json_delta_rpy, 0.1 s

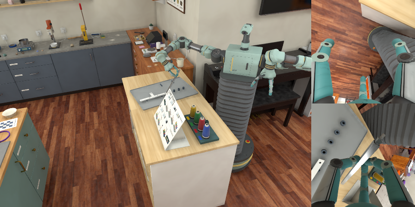R 170 -552 220, -15 60 -79, 52 73 45, 8, tips 0 -17 146, 6 8 143, -5 7 142. L 404 205 377, 0 0 -100, 0 -100 0, 142, tips 0 82 147, 71 -41 147, -71 -41 147. Base. Camera 1945 140 1232, -73 -38 -57, -43 90 -5

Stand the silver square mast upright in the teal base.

{"right": {"position": {"x": 10.0, "y": 17.2, "z": 6.9}, "rotation": {"roll": 3.5, "pitch": 0.4, "yaw": 0.0}, "grip": 0.00}}
